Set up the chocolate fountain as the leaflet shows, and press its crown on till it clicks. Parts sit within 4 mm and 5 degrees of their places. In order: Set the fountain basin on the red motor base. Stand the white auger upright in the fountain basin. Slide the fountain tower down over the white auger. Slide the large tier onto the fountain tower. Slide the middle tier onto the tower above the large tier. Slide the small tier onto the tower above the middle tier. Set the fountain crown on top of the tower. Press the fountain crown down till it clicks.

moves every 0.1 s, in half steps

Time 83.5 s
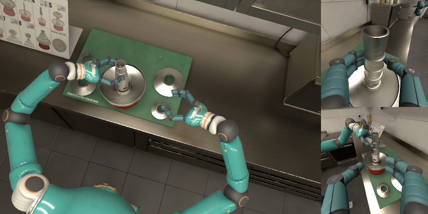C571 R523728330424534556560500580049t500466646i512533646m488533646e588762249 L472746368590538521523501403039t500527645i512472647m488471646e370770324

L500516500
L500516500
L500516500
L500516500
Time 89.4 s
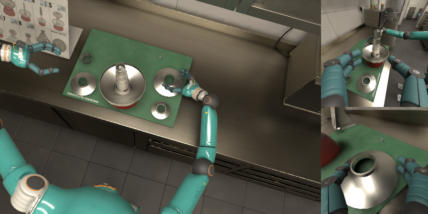C571 R537799387437542566576511565107t500437645i512560646m488563646e561782274 L414728368594535505506500400061t500540645i512461647m488462647e349761313

Ri500494500
hold
Ri500495500
Ri500494500
Ri500494500
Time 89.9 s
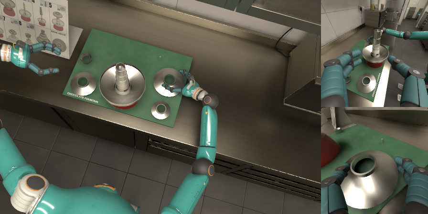C571 R537799387437542566576511565105t500435645i512551646m488563646e561782274 L414728368594535505506500400061t500540645i512461647m488462647e349761313

Ri500494500
Ri500494500
Ri500494500
Ri500494500
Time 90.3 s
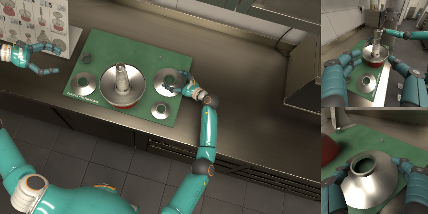C571 R537799387437542566576511565102t500435645i512545646m488563646e561782274 L414728368594535505506500400061t500540645i512461647m488462647e349761313

Ri500495500
Ri500495500
Ri500495500
Ri500495500
Ri500495500
Ri500495500
Ri500495500
